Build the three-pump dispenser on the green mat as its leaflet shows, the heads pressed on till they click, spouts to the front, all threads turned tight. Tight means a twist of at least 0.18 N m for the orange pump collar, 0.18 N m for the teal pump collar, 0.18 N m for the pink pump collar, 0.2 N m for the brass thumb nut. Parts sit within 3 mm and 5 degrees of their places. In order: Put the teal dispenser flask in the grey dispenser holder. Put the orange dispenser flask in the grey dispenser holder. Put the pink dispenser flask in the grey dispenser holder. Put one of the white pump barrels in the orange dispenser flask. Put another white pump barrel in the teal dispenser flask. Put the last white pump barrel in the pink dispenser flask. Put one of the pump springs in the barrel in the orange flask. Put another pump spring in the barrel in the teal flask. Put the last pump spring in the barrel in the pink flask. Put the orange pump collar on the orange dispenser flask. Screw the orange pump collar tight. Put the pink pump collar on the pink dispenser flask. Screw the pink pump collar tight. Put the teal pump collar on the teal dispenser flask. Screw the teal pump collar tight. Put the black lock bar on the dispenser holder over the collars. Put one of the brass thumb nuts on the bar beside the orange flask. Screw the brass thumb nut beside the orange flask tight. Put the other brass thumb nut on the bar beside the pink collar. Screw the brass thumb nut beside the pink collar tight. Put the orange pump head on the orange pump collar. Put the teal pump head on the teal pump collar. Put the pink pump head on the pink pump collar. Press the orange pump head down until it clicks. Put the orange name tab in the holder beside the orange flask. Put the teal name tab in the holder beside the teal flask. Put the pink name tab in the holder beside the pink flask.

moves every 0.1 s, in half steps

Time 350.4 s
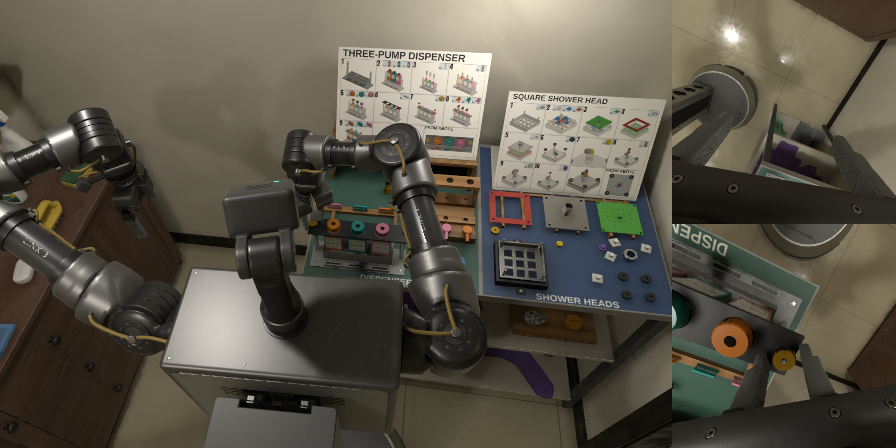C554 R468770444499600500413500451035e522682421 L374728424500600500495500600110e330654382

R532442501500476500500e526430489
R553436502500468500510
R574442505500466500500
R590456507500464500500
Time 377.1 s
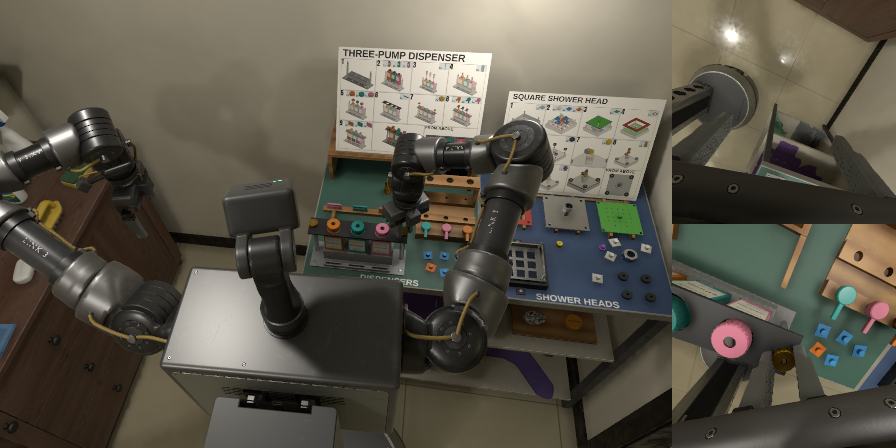C554 R528771435500600500594500535022e577674410 L374728424500600500495500600110e330654382

R500500500500620500500
R500500500500620500500e504514501
R500500500500622500500
R500500500500620500500
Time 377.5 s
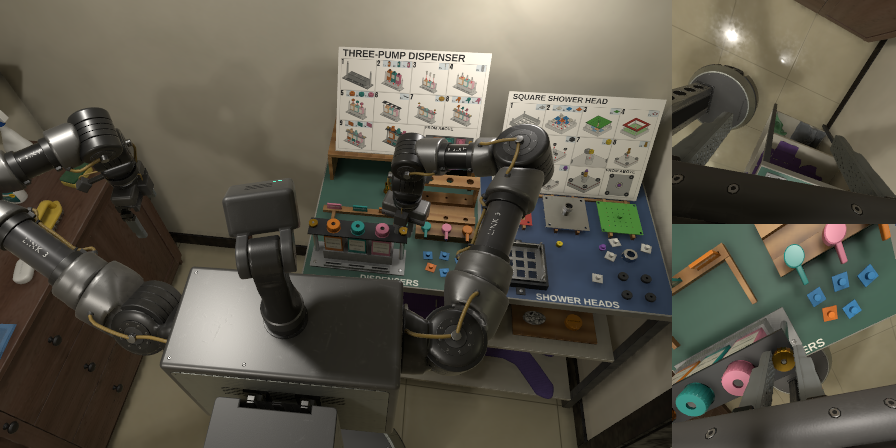C554 R528771435500600500586500449022e578677410 L374728423500600500495500600110e330654382

R500500500500620500500e506510499
R500500500500622500500e494494501
R500500500500620500500e494492501
R500500500500620500500
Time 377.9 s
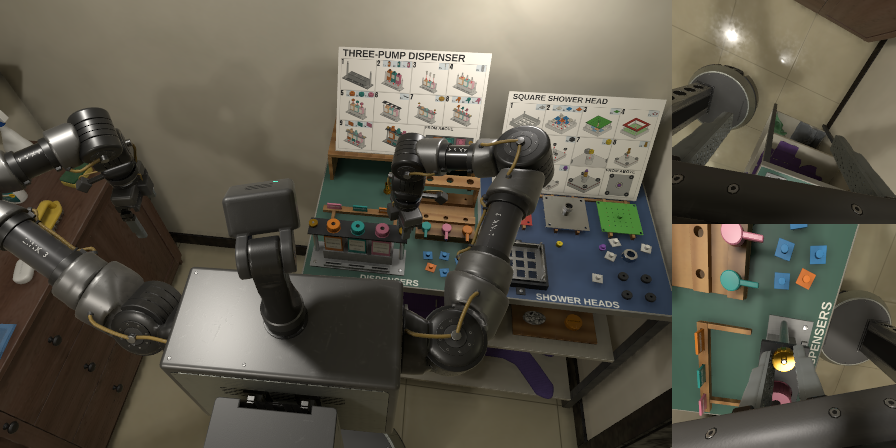C554 R528771435500600500513500401022e578678410 L374728423500600500495500600110e330654382

R500500500500620500500e503506500
R500500500500622500500e494494501
R500500500500620500500
R500500500500620500500e503504500
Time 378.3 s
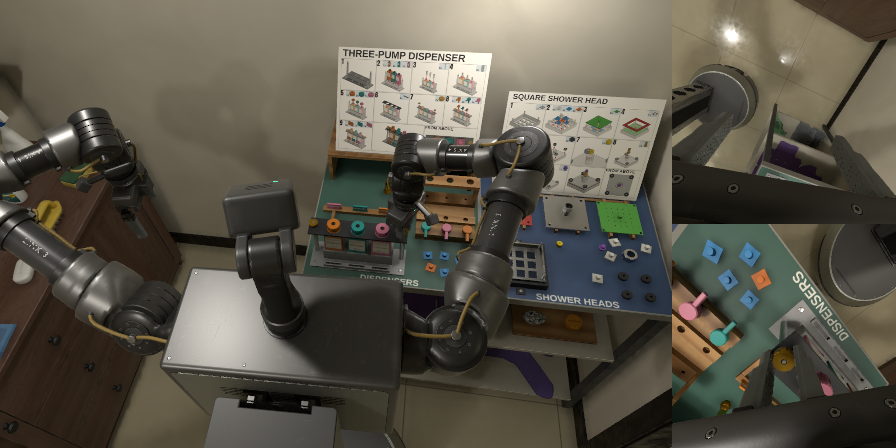C554 R528771435500600500431500427022e579678410 L374728423500600500495500600110e330654382

R500500500500618500500
R500500500500596500500
R500500500500572500500
R500500500500540500500
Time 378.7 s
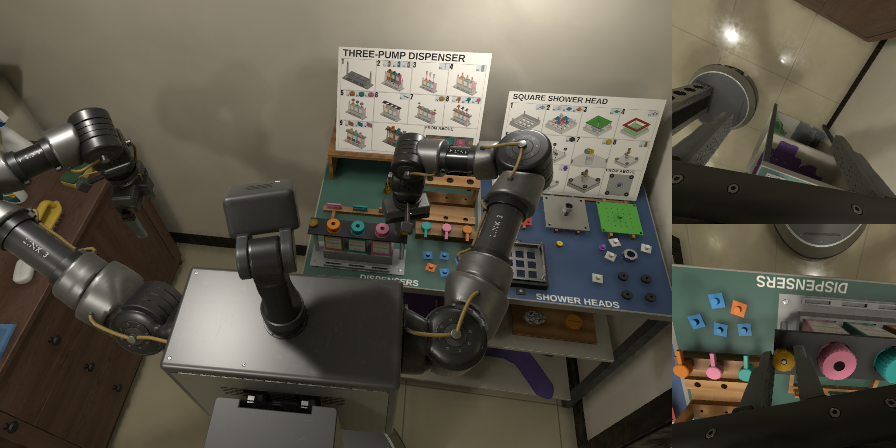C554 R528771435500600500400500491022e579681410 L374728423500600500495500600110e330654382

R500500500500514500500
hold
hold
R500500500500500500511
hold
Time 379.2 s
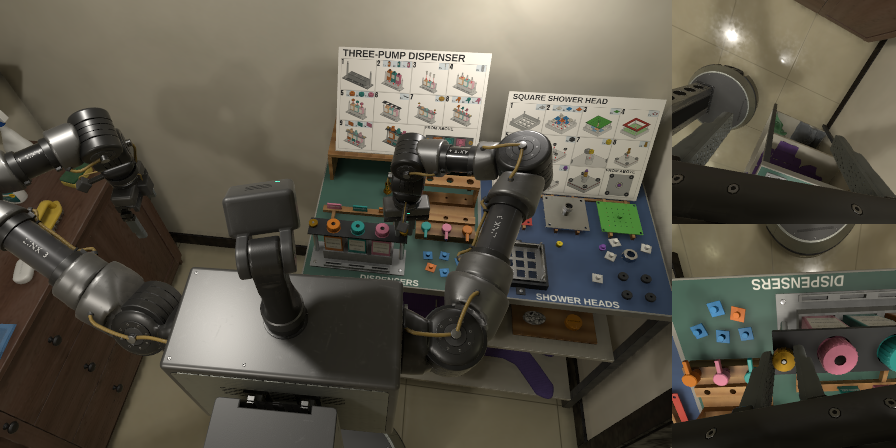C554 R528771435500600500400500497022e579681410 L374728423500600500495500600110e330654382

hold
hold
R501500498500478500500
R501500498500438500500e498488499
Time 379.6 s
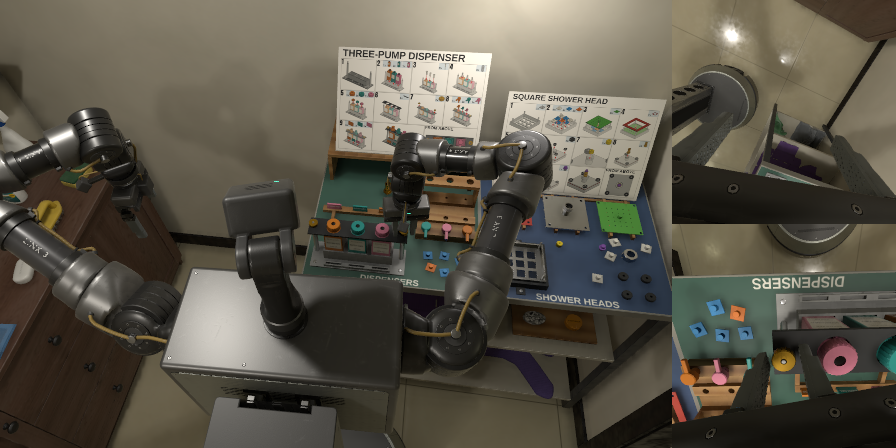C554 R528772435500600500400500491033e579681410 L374728424500600500495500600110e330654382

R500500500500406500500
R499498502500390500500
R500500500500382500500e496484499
R500500500500380500500
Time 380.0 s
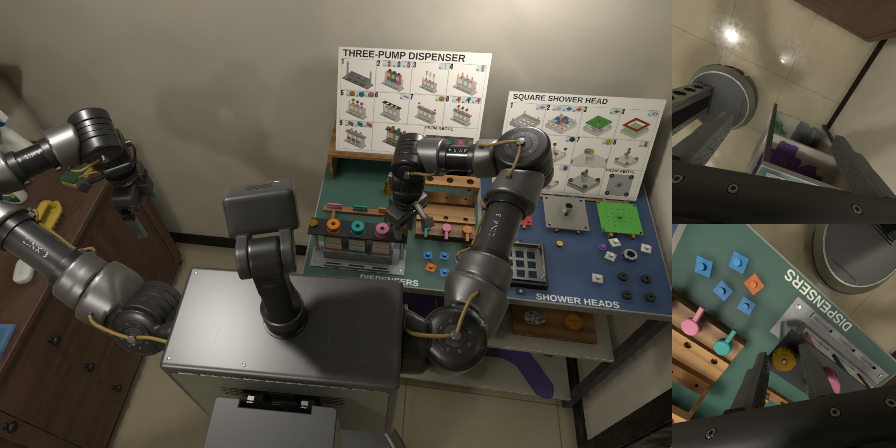C554 R528772435500600500435500424033e578678410 L374728424500600500495500600110e330654382

R501500498500378500500
R500500500500378500500e490482500
R500500500500380500500
R498498499500380500500
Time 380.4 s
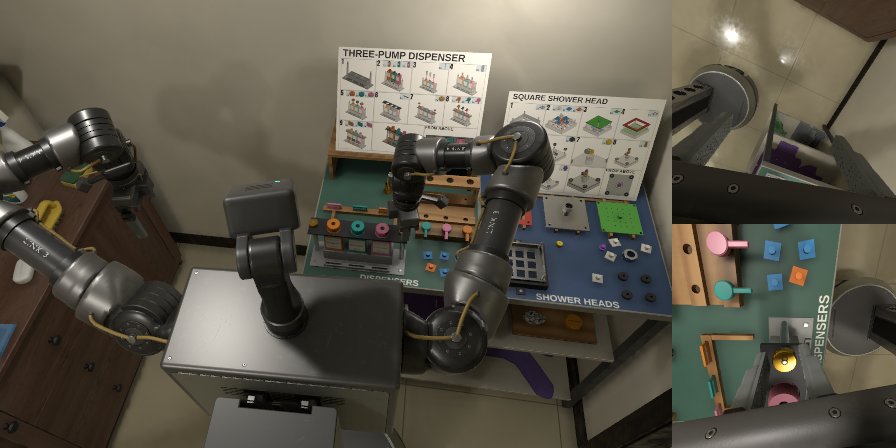C554 R528772435500600500519500402033e577674410 L374728423500600500495500600110e330654382

R500500500500378500500
R500500500500380500500e490480500
R500500500500382500500
R500498500500378500500
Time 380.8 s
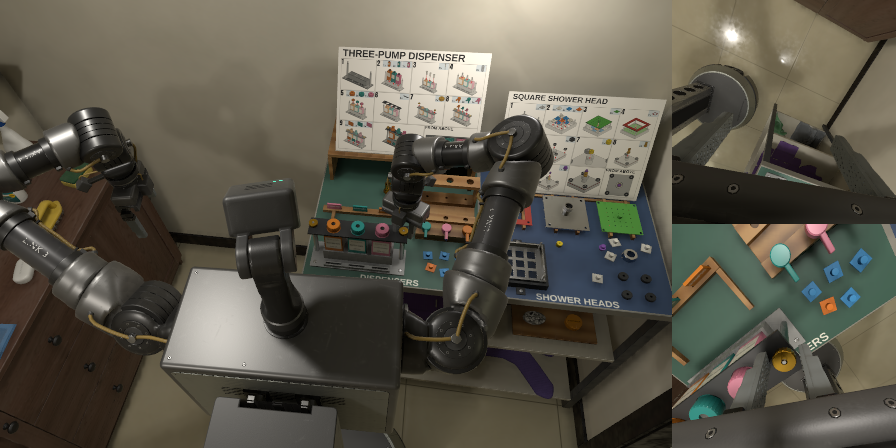C554 R528772435500600500583500444033e575671410 L374728424500600500495500600110e330654382

R500498500502378501500e491484498
R501500498502380501500
R501500498500380500500
R500500500500380500500e500500500
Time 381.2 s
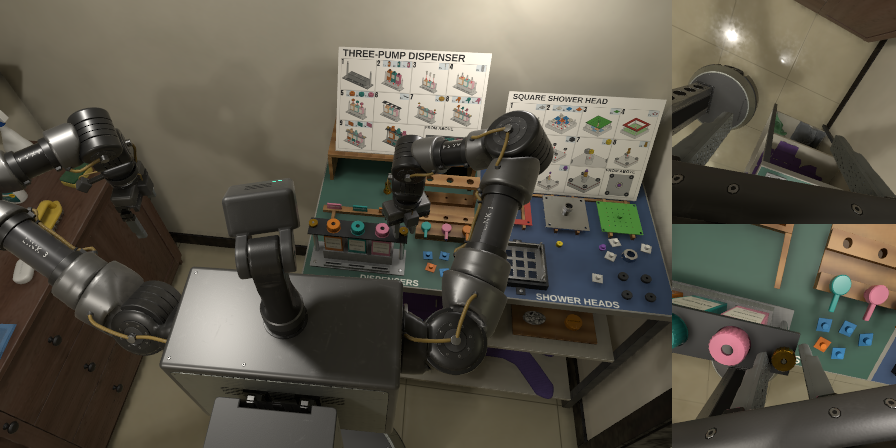C554 R528772435500600500591500541033e573668410 L374728423500600500495500600110e330654382

R500500500500382500500
R500500500500380500500
R500498500500390500500e503504500
R500500500500402500500
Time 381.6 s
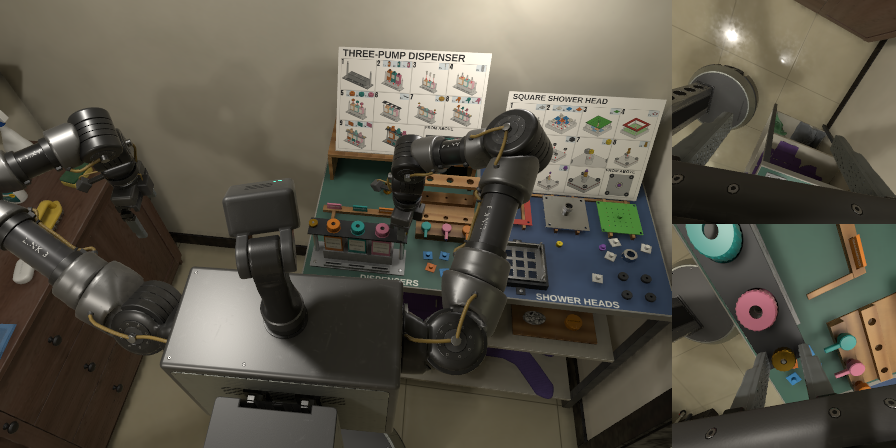C554 R528771435500600500528500596033e573668410 L374728424500600500495500600110e330654382

R501500498500432500485
R500500500500468500500
R500500500
hold
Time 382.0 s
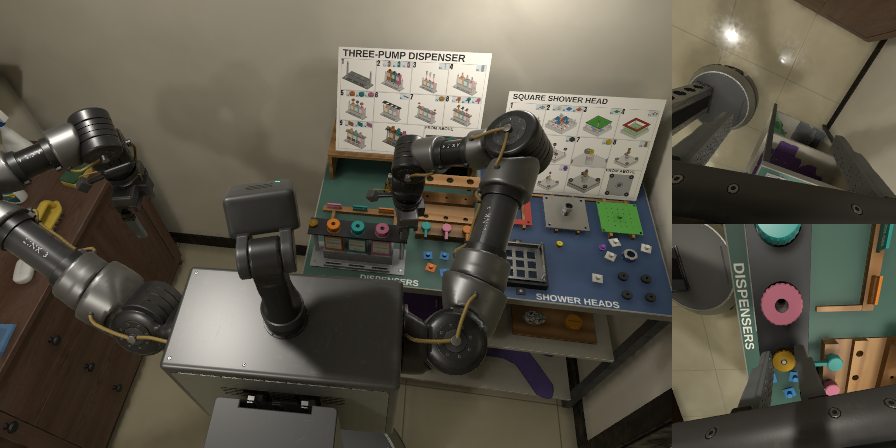C554 R528772435500600500496500600024e573668410 L374728423500600500495500600110e330654382

hold
hold
R500500500500524500495
R500500500500562500500
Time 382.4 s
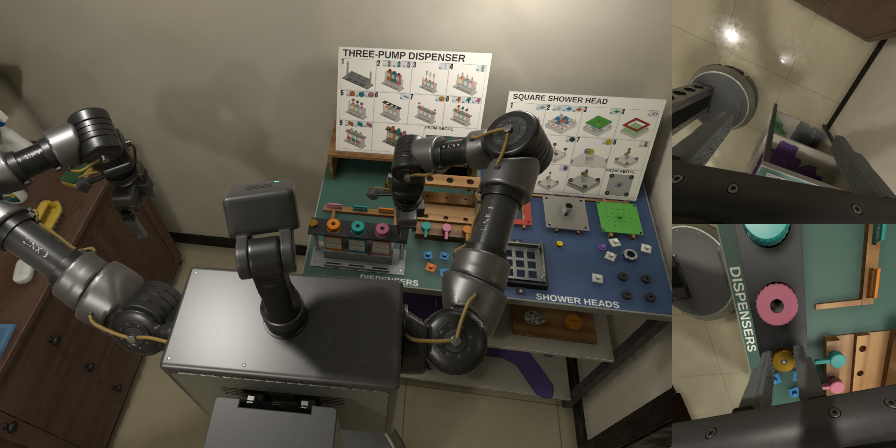C554 R528772435500600500510500600022e573668410 L374728423500600500495500600110e330654382

R500500500500594500500
R500500500500612500500
R500500500500618500500e506516502
R500500500500620500500
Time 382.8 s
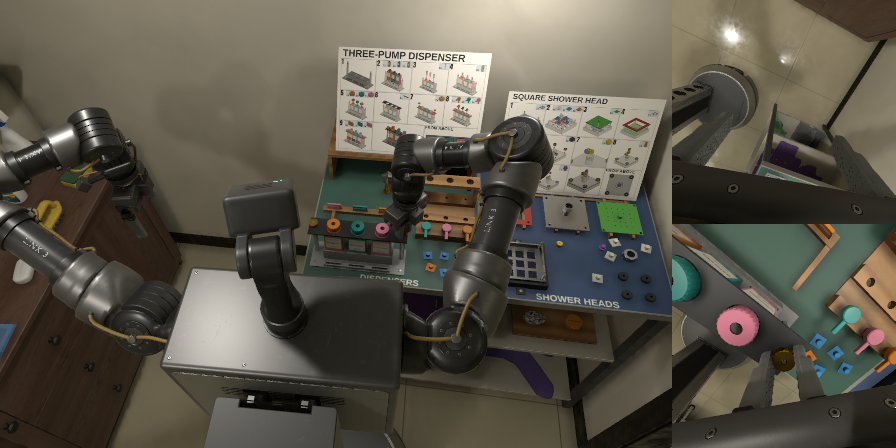C554 R528772435500600500580500560022e575672410 L374728424500600500495500600110e330654382

R500500500500620500500
R500500500500620500500e507512500
R500500500500620500500
R500500500500620500500
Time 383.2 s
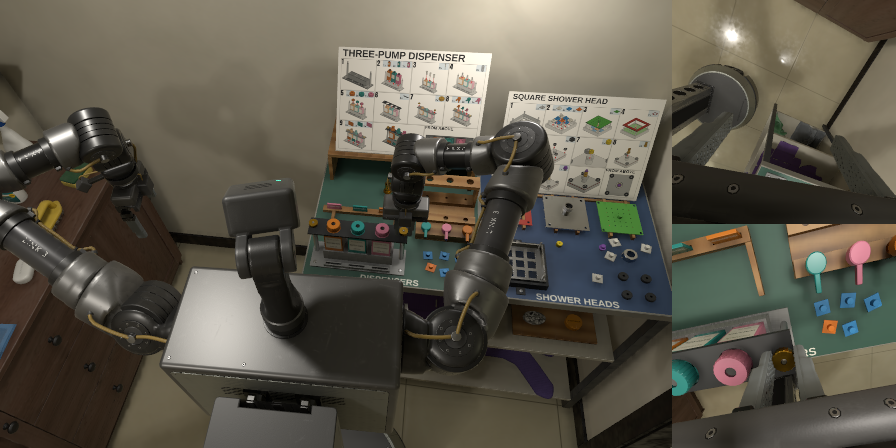C554 R528772435500600500597500475022e577675410 L374728423500600500495500600110e330654382

R500500500500620500500
R500500500500620500500e508512499
R500500500500620500500
R500500500500620500500e506510499
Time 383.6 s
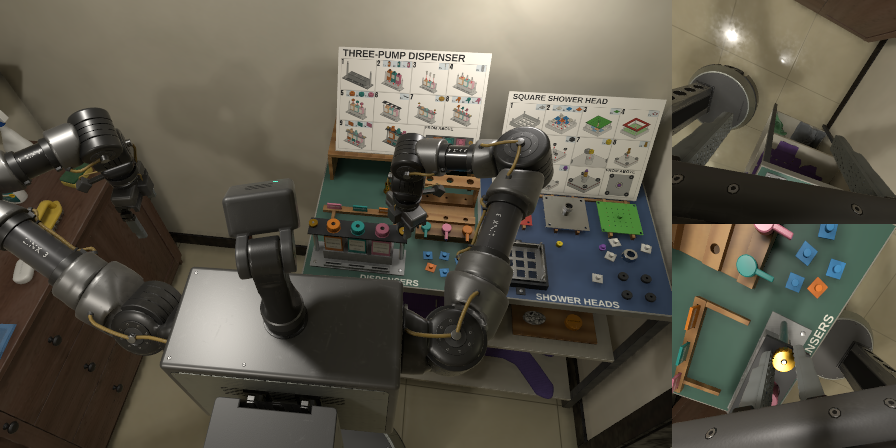C554 R528772435500600500541500409022e578678410 L374728423500600500495500600110e330654382

R500500500500620500500e494492501
R500500500500620500500
R500500500500620500500e503504500
R500500500500620500500e500502500
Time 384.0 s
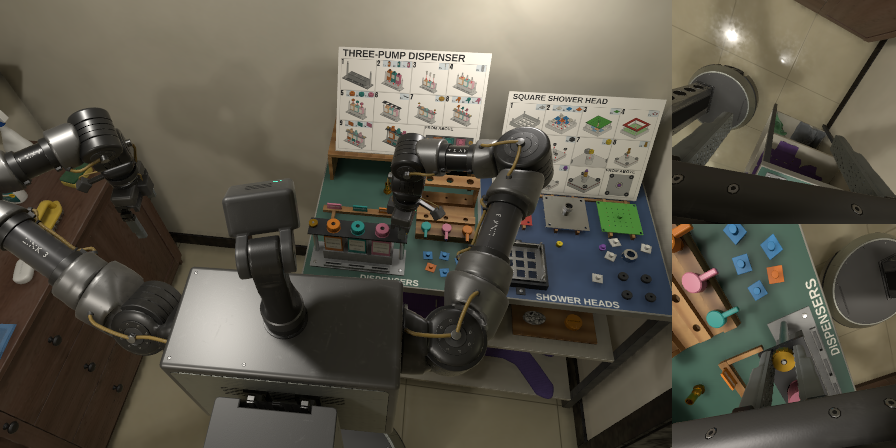C554 R528772435500600500455500410022e578679410 L374728423500600500495500600110e330654382

R500500500500622500500e494492501
R500500500500622500500
R500500500500612500500
R500500500500598500500e506508499
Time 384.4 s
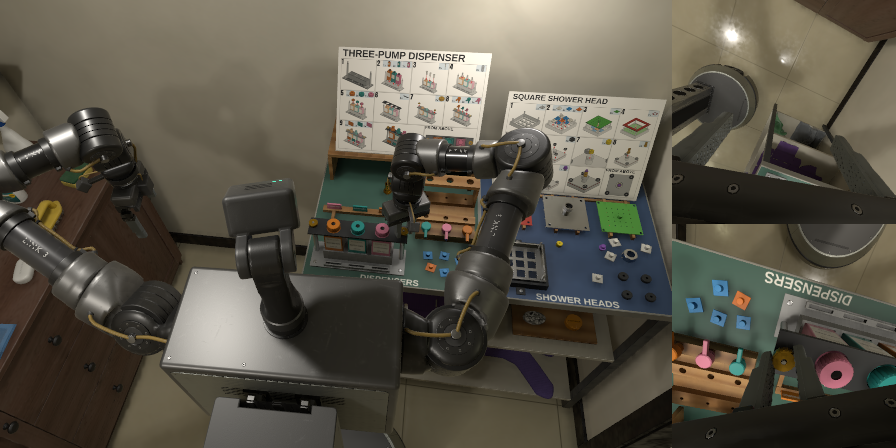C554 R528772435500600500403500475022e579679410 L374728424500600500495500600110e330654382

R500500500500568500500
R500500500500532500500
hold
hold
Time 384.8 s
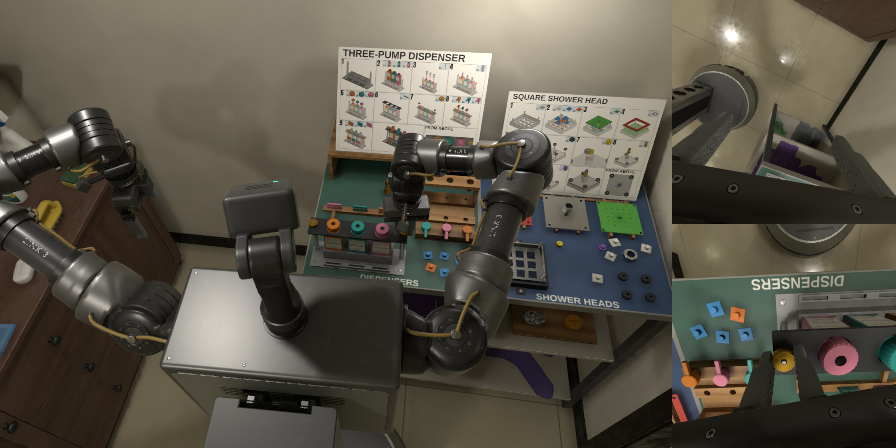C554 R528772435500600500400500497022e579680410 L374728423500600500495500600110e330654382

R500500500500500500511
hold
hold
hold
R501500498500494500500
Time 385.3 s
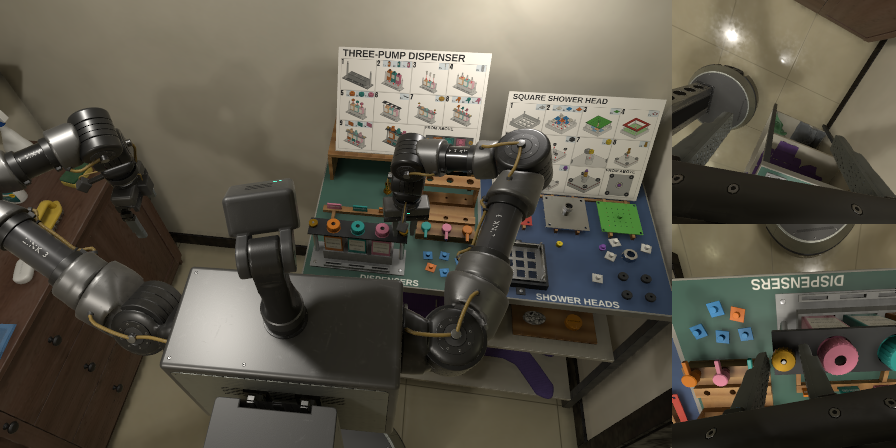C554 R528772435500600500400500497033e579680410 L374728424500600500495500600110e330654382

R501500498500458500500
R500500500500420500500
R500500500500396500500e496484499
R500500500500384500500
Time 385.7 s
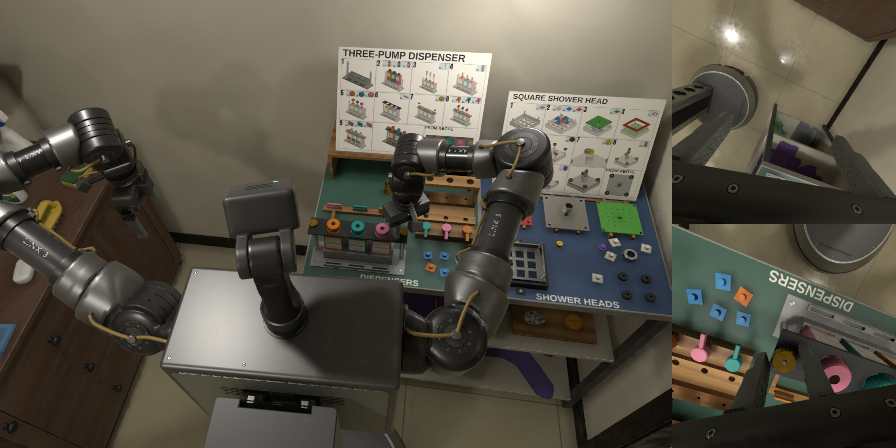C554 R529772435500600500414500449033e578678410 L374728424500600500495500600110e330654382

R500498500500382500500
R500498500500380500500e493482500
R500500500500380500500
R500500500500380500500
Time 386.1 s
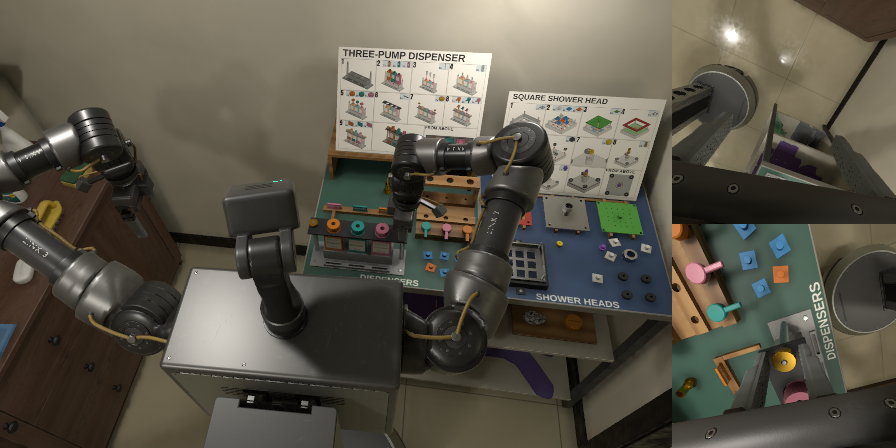C554 R528772435500600500486500401033e577675410 L374728424500600500495500600110e330654382

R500500500500380500500e490482500
R500500500500380500500
R501498498500382500500
R501500498500380500500e491482498
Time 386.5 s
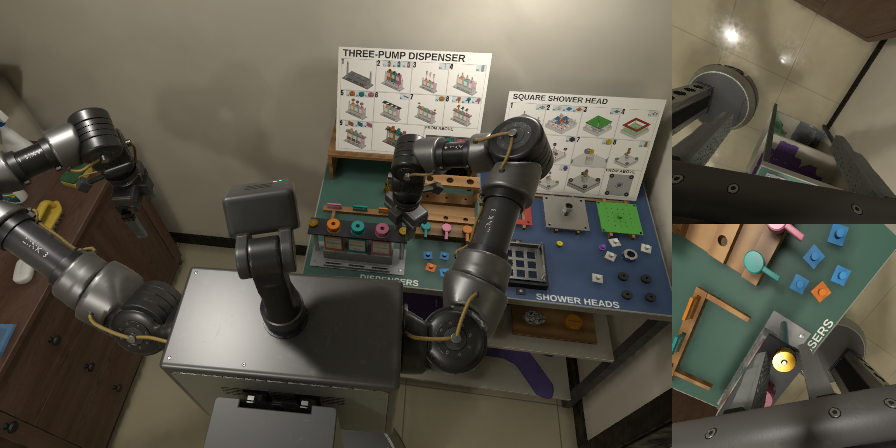C554 R528772435500600500568500427033e575672410 L374728424500600500495500600110e330654382

R500500500500378500500
R500498500500380500500
R500500500500382500500e491482498
R500500500500380500500e500496500
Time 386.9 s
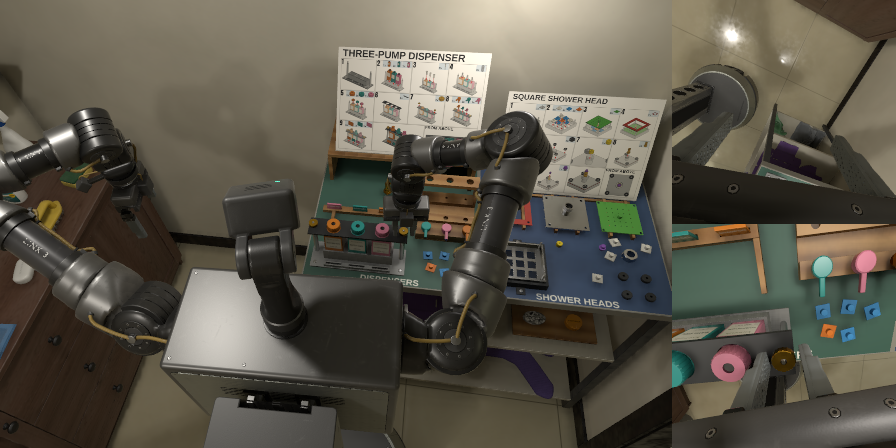C554 R529772435500600500600500508033e573668410 L374728424500600500495500600110e330654382

R500500500500378500500
R501500498500380500500
R500500500500380500500e503502500
R500498500500382500500
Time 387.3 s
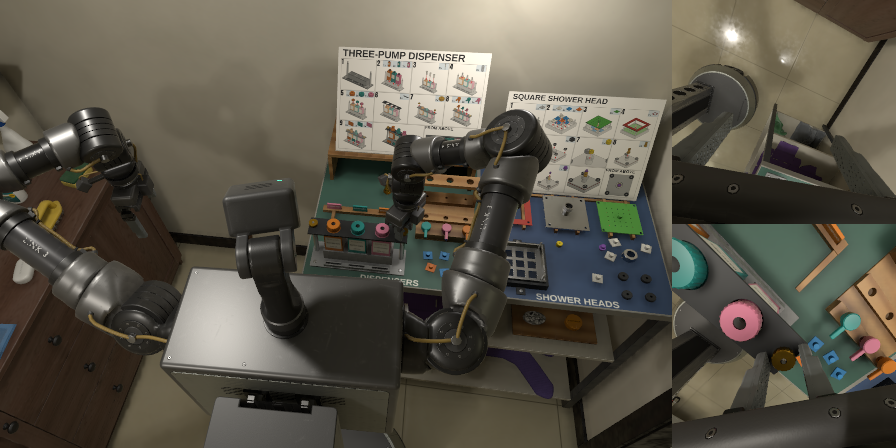C554 R528772435501600500556499583033e573668410 L374728424500600500495500600110e330654382

R500500500499396502500
R500500500500414500484
R500500500500450500500
hold
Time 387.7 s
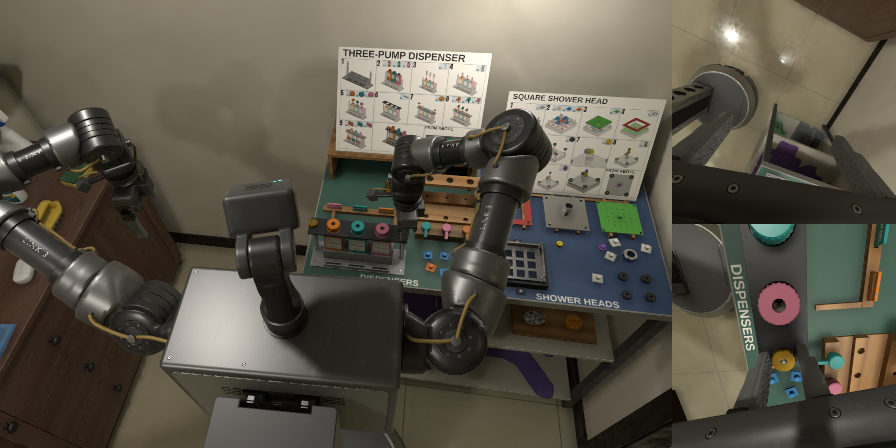C554 R528772435500600500498500600023e572667410 L374728423500600500495500600110e330654382

hold
R500500500500508500500
R500500500500540500494
R500500500500576500500
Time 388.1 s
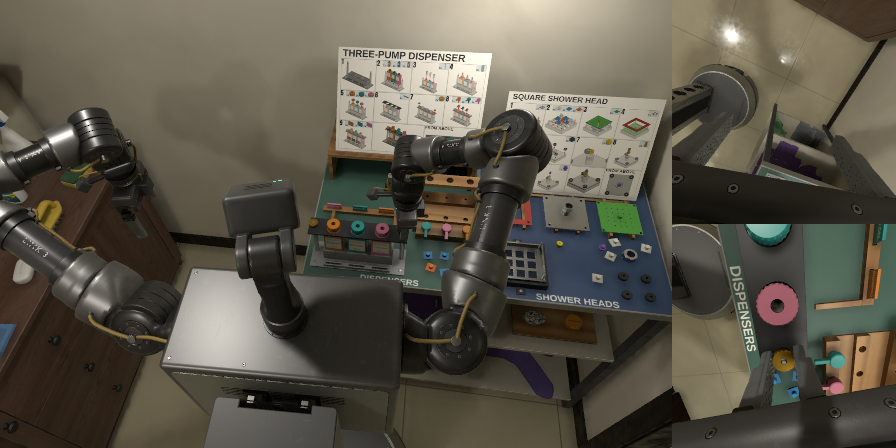C554 R528772435500600500509500600022e573667410 L374728423500600500495500600110e330654382

R500500500500602500500
R500500500500616500500
R500500500500618500500e507514500
R500500500500618500500
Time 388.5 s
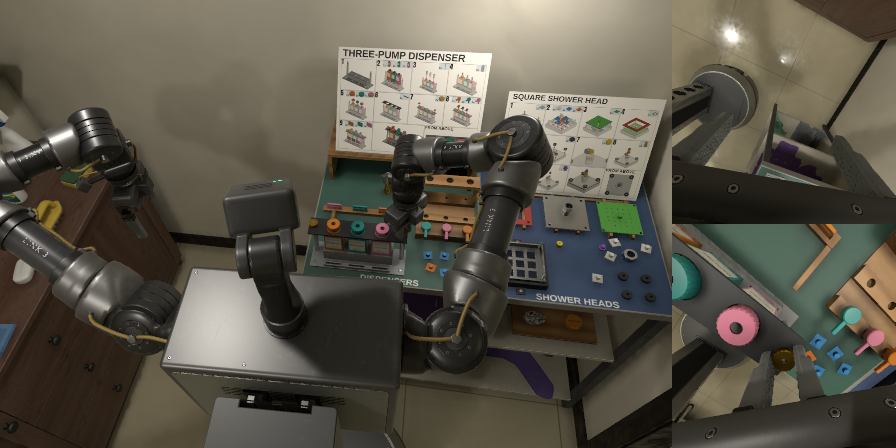C554 R528772435500600500579500562022e575671410 L374728423500600500495500600110e330654382

R500500500500620500500
R500500500500620500500e507514500
R500500500500620500500
R500500500500620500500
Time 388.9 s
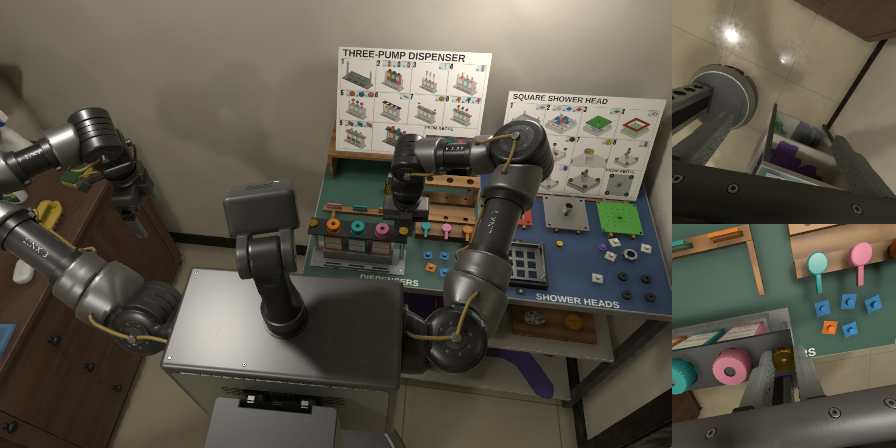C554 R528772435500600500597500478022e577674410 L374728424500600500495500600110e330654382

R500500500500622500500e507514500
R500500500500620500500
R500500500500620500500
R500500500500620500500
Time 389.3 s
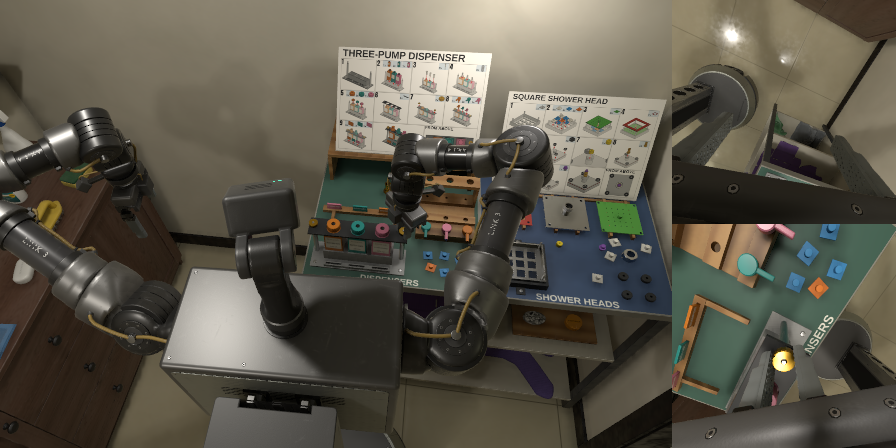C554 R528772435500600500552500415022e578678410 L374728424500600500495500600110e330654382

R500500500500620500500e500502500
R500500500500616500500e496486499
R500500500500600500500
R500500500500582500500
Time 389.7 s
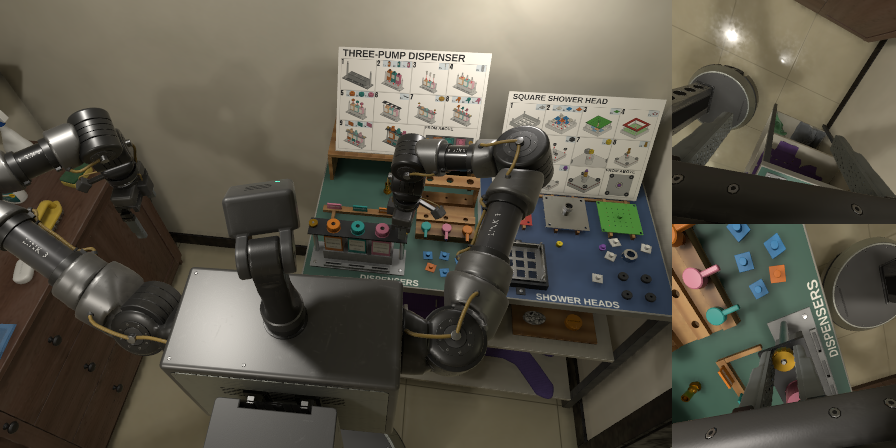C554 R528772435500600500462500407022e578678410 L374728423500600500495500600110e330654382

R500500500500564500500
R500500500500552500500e503502500
R500500500500548500500
R500500500500542500500
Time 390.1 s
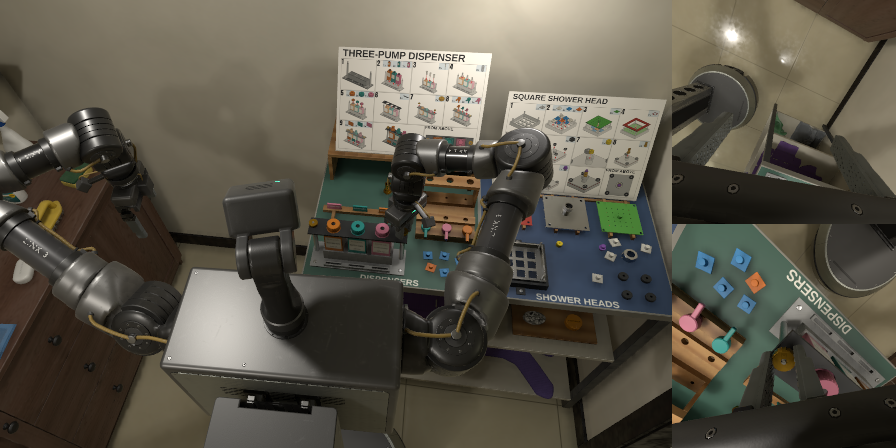C554 R528772435500600500427500431022e579680410 L374728423500600500495500600110e330654382

R500500500500526500500
hold
R501500498500504500500
hold
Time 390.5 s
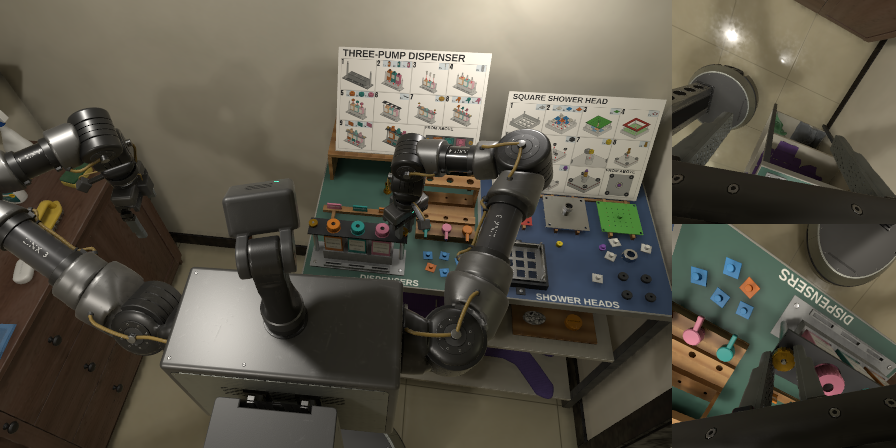C554 R528772435500600500420500440022e579680410 L374728424500600500495500600110e330654382

hold
R500500500500502500512
hold
hold
hold
